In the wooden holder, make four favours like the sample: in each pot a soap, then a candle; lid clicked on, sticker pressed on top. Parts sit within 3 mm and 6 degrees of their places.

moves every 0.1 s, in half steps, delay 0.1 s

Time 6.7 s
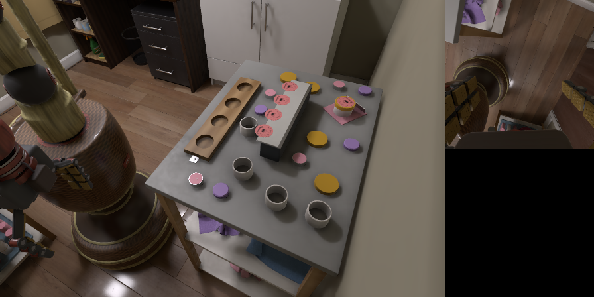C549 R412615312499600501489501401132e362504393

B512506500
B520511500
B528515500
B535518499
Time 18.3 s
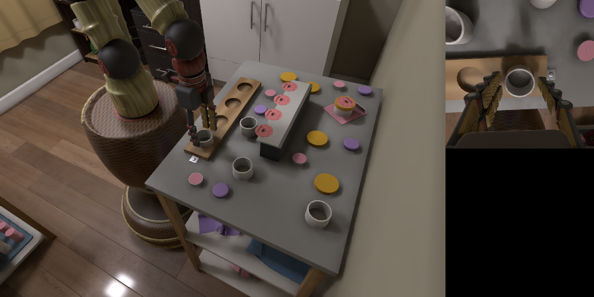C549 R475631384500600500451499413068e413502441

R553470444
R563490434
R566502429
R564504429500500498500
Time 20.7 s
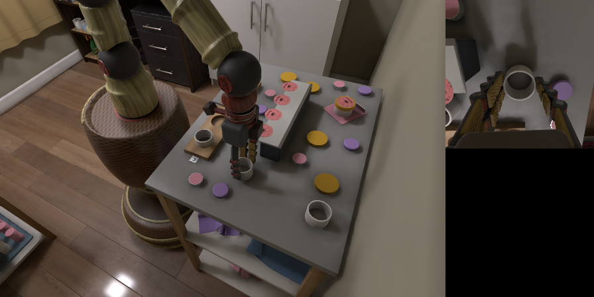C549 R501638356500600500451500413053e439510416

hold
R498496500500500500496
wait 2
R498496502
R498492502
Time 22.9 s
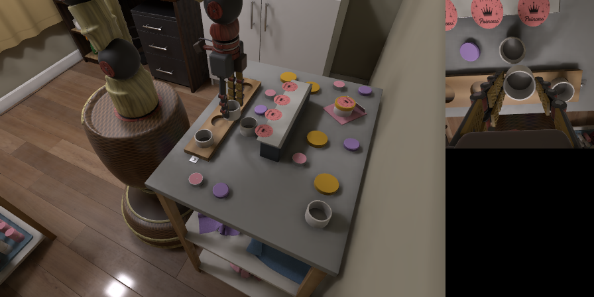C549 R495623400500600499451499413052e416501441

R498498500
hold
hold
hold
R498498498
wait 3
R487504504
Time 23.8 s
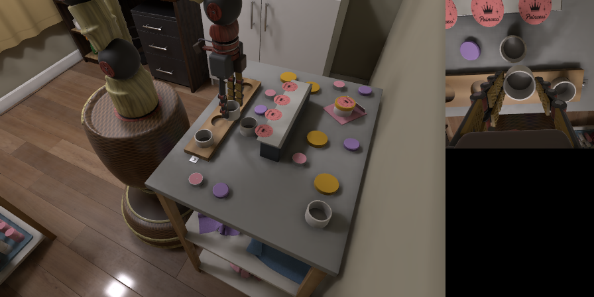C549 R495624400500600500451500413052e416501441

R474514511
R462520517
R459520520
R467518518
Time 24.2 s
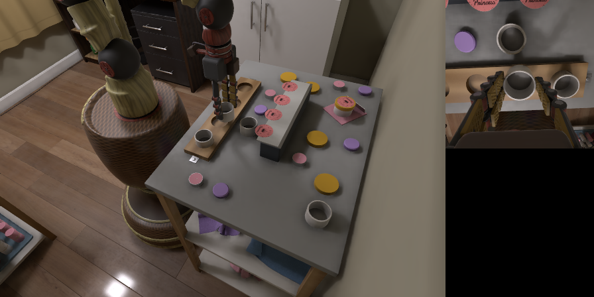C549 R489628403500600500451500413052e411502443

R476514512
R487512506
R494514501
R498514498
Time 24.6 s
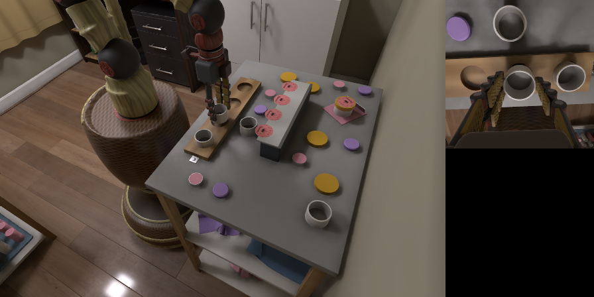C549 R486631405500600500451500413052e411502443

R498512498
R498508500
R498506500
R498502500
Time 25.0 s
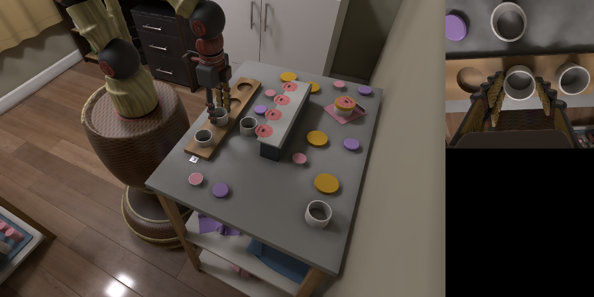C549 R486634405500600500451500413052e412502443

hold
hold
R498504498
R498510498
R498510500
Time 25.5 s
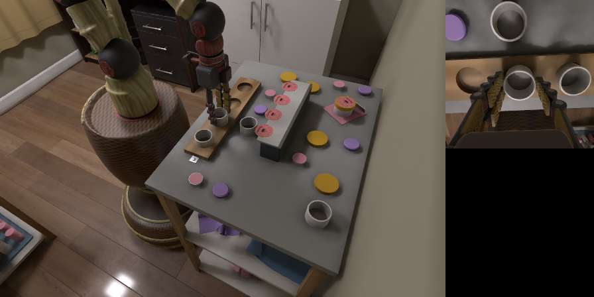C549 R485635405500600500451500413052e413502442

R500506500500500500510
hold
hold
hold
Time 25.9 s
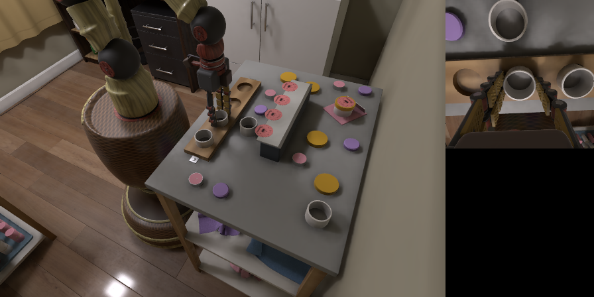C549 R486637405500600500451500413056e414503442

hold
hold
R498494500
R498476498
R501454494500500498506
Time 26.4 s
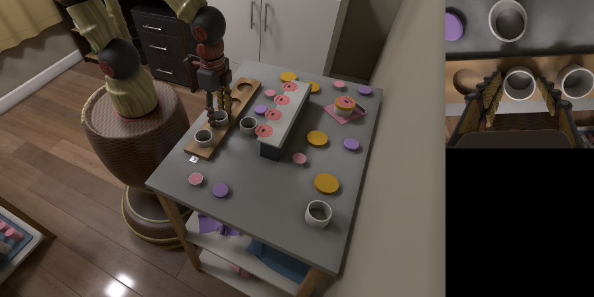C549 R486636405500600500451500413062e413502442

R516440475
R532438452500500500500
R548452426
R558468414
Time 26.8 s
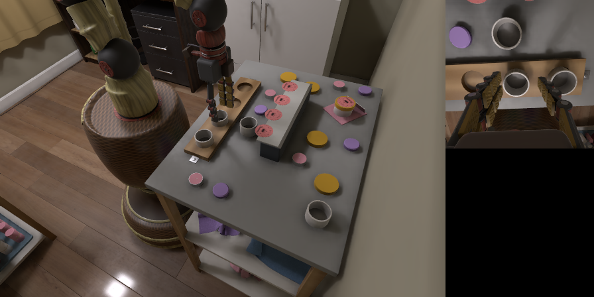C549 R490624398501600500452500413066e415501441

R561482410
R559488408
R559492408
R559496410
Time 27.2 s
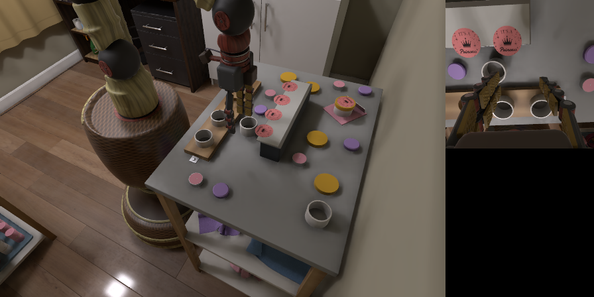C549 R503621379500600501452500413068e430504429

R561498410
R561498410
R561498410
R559500410
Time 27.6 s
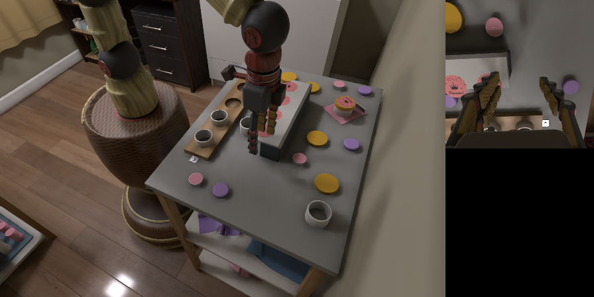C549 R517621360500600501452501413068e444509416

R559506410
R559512412
R560518414
R560520416
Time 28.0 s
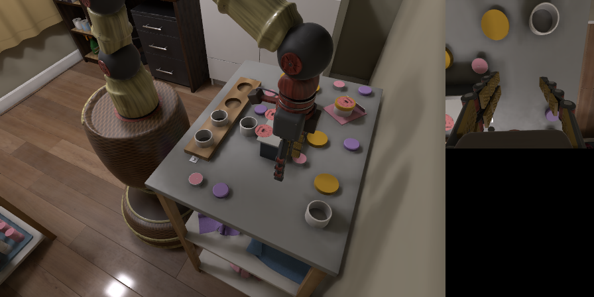C549 R529623340500600501451501413068e457519402

R555520421
R548518428
R535512447
R523506467
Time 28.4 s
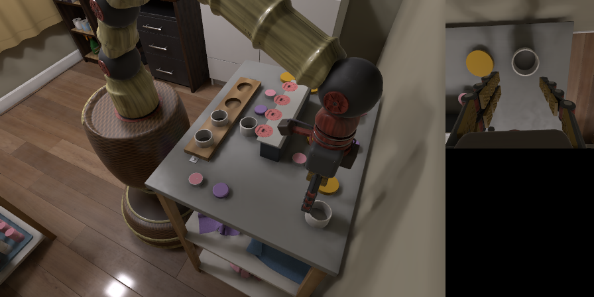C549 R541627324500600501451501413068e467531391

R510498488
R502496500
hold
hold
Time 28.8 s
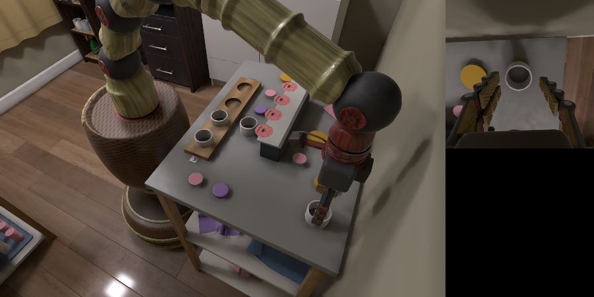C549 R543628321500600500451500413068e468533390

hold
hold
hold
R499496504
hold
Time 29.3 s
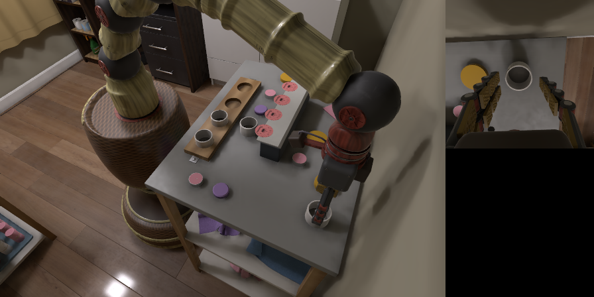C549 R543628321500600500451500413068e468533390

hold
hold
R498518502
R498538502500500500491
R498546502
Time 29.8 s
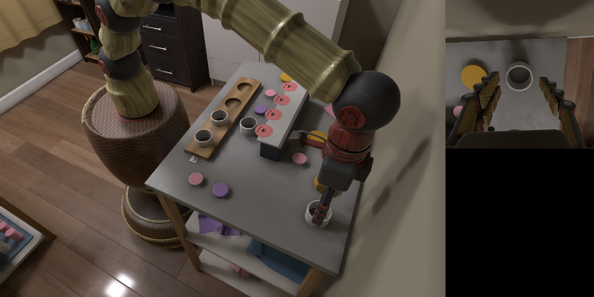C549 R543631321500600500451500413068e469534389

R500532502
R498514502
hold
hold
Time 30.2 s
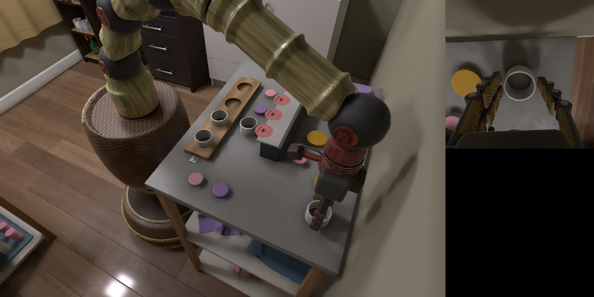C549 R543637321500600500452500413059e469536389

R498496502500500500490
hold
hold
hold
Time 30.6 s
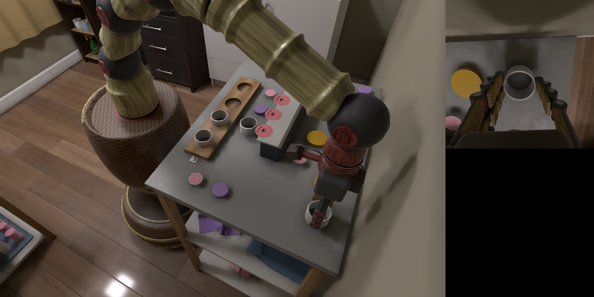C549 R543637321500600500452500413053e469536388

hold
R498496502500500500496
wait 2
R498474502
R495452507
R489434528
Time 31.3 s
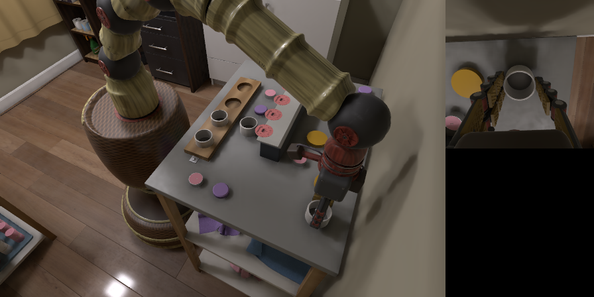C549 R543635321500600500452500413052e469534389

R477432555
R470440579
R466452592
R464462596
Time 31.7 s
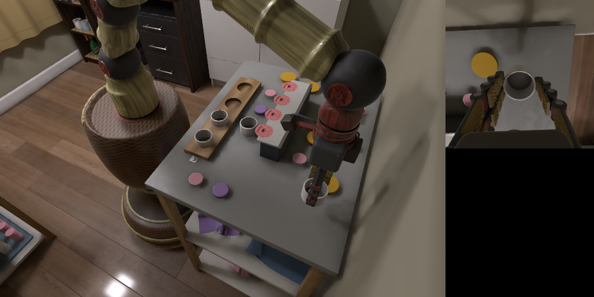C549 R539623333501600499452500413052e460522401

R463462596
R463472598
R461480600
R462490602
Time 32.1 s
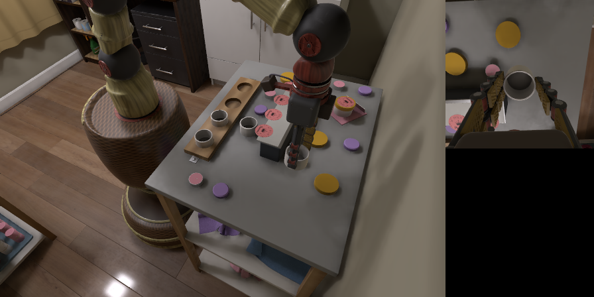C549 R532617351501600499451500413052e453514411

R462494602
R462498604
R462498602
R460496603
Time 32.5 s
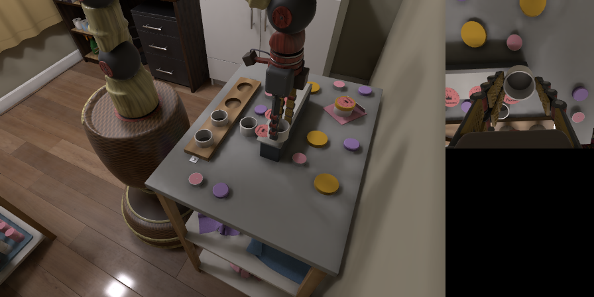C549 R523616375500600499452499413052e439506426

R462496602
R462496602
R462498602
R461506600
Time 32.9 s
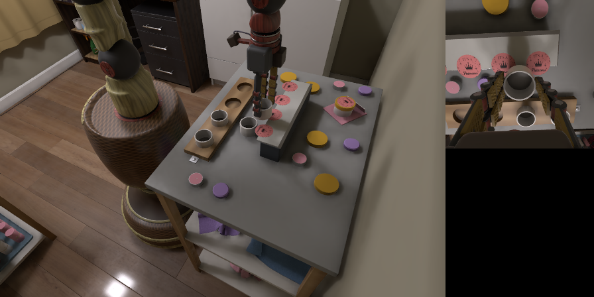C549 R516616394500600499451499413052e430503434

R463518596
R469534585
R474546570
R482542548
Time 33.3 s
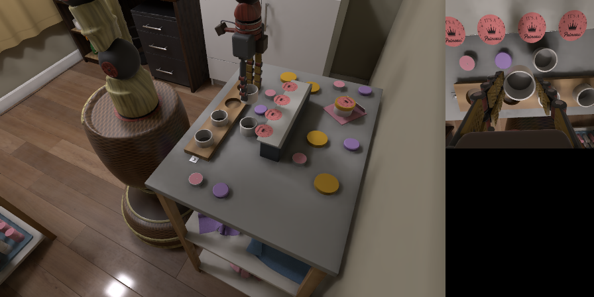C549 R509620414500600499451499413052e421502441

R489530526
R494514511
hold
hold
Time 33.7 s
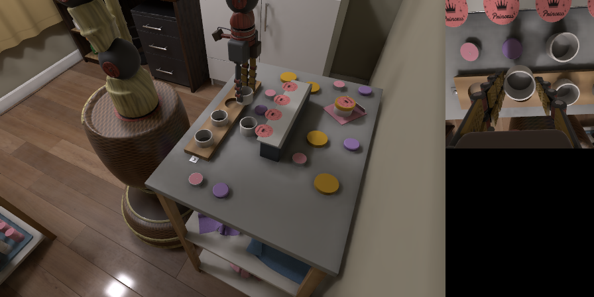C549 R506627421500600500452500413052e421502441

hold
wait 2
R497496496
hold
hold
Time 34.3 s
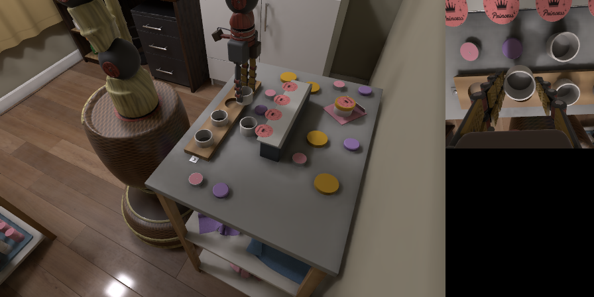C549 R506627420500600500451500413052e421502441

R498498498
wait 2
R487500504
R475504511
R464506517
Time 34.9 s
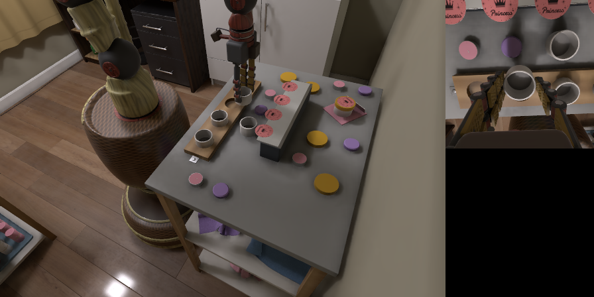C549 R504628421500600500452500413052e419502442

R461508519
R466506516
R475504511
R487508504
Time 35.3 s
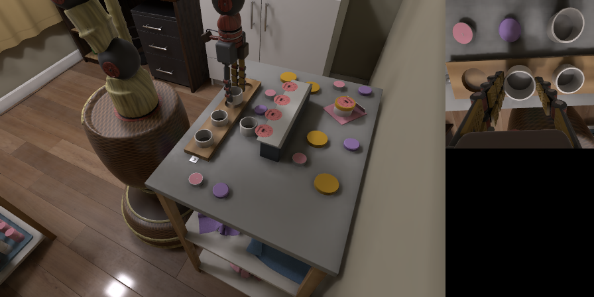C549 R498630425500600500451500413052e415502443

R496512501
R498512498
R498510498
R498510498
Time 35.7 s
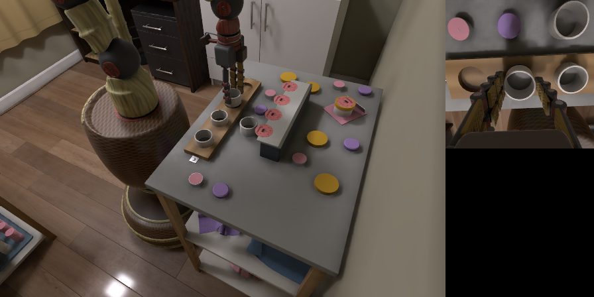C549 R497633425500600500452500413052e415502443

R498508498
hold
hold
R498498500
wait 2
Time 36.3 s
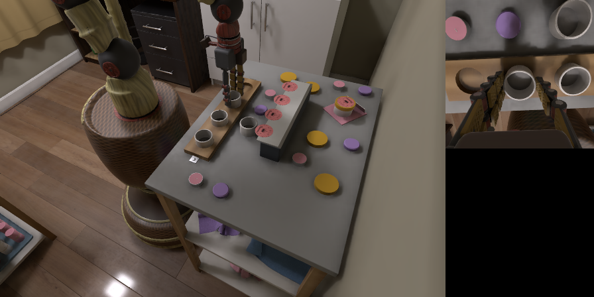C549 R497634425500600500451500413052e416503443

hold
R498502498
R498508498
R498510498
R498506498500500498510
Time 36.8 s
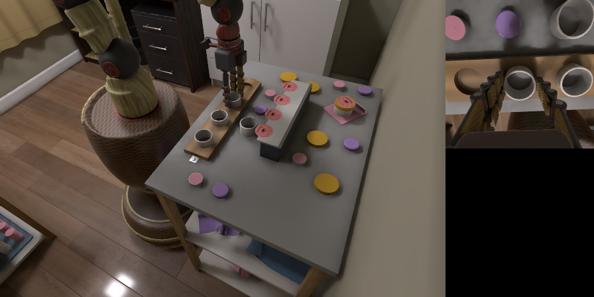C549 R497636425500600500452500413052e417503443

hold
hold
hold
hold
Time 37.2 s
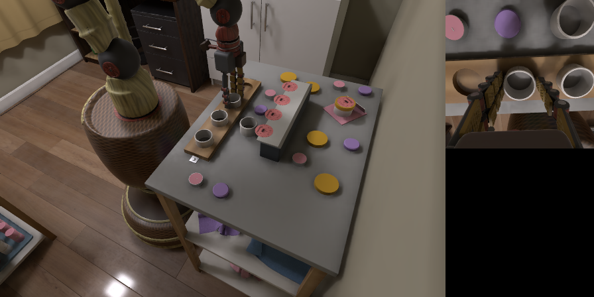C549 R497637425500600500451500413063e417503443

hold
R498494500
R498476500
R501456494500500500506
R509442472
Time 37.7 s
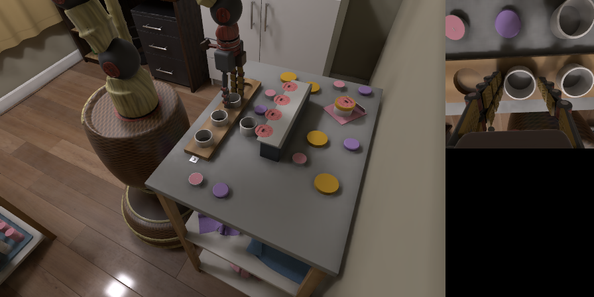C549 R497634425500600500452500413062e414502443

R517440446
R529452422
R532468409
R532480407
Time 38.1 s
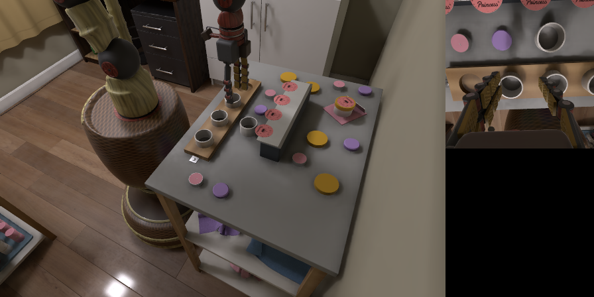C549 R501623413500600500452500413068e418501441

R529484413
R521492435
R513496457
R504498479
